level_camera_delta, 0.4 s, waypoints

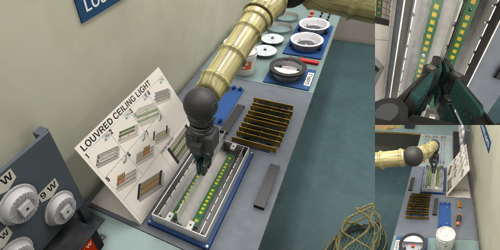R -6 708 619, 0 100 0, 89 0 -45, 2. Camera 812, -5 66 75, 100 8 0

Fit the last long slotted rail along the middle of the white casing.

R500511500497501501498
